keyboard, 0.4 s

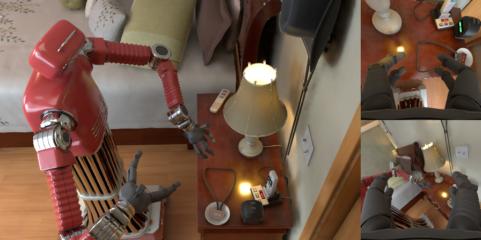R -144 945 593, 48 19 85, 76 40 -52, 126, tips 18 -74 147, 18 74 147, -18 74 147, -18 -74 147. L 33 1361 969, 55 81 -21, -10 -19 -98, 66, tips 18 41 146, 18 -41 147, -18 -41 147, -18 40 147. Camera 2263, -6 76 64, 100 7 0

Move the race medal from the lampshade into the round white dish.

esc
